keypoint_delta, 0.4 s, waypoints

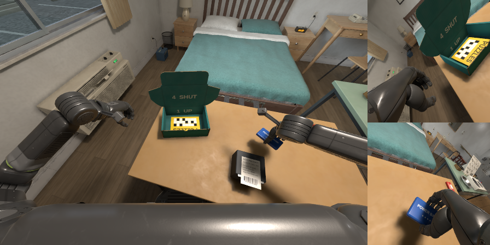R 403 509 271, 0 100 -1, 79 0 62, 53, tips 15 12 124, 21 80 125, 4 80 126, -13 80 122, -27 75 109. L -249 446 322, -1 100 1, -26 1 -97, 26, tips 15 -27 124, 21 -67 125, 4 -67 125, -12 -68 121, -27 -70 109. Base. Head 0 54. Camera 1410, 0 82 57, 100 0 0

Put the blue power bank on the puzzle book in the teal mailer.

R416491568527500499475499505t500522496i500489498m500493499r500496500l500501500 L500500500501500505498500496t500499500i500500500m500500500r500500500l500500500
